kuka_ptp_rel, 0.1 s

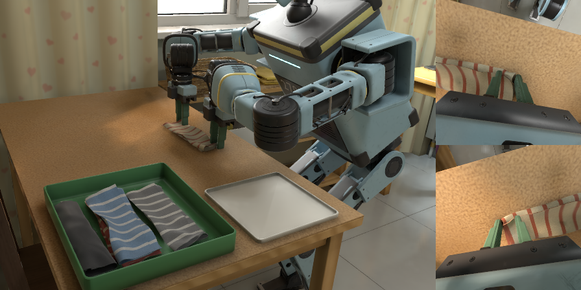R joints 110 50 -80 125 82 -91 -113, 427 -187 14, 0 7 -100, -13 99 7, 29. L joints 112 19 -84 118 79 -94 -75, 390 14 14, 1 -6 -100, -13 99 -6, 29. Torso joints 283. Base. Camera 871 1068 506, -38 -83 -40, -92 40 5

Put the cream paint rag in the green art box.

R: PTP_REL {A1 -0.03, A2 -0.21, A3 -0.06, A4 -0.07, A5 0.08, A6 -0.09, A7 -0.09}
R: GRIP(24.7)
L: PTP_REL {A1 0.03, A2 -0.15, A3 0.05, A4 -0.09, A5 -0.03, A6 0.02, A7 0.04}
L: GRIP(24.9)
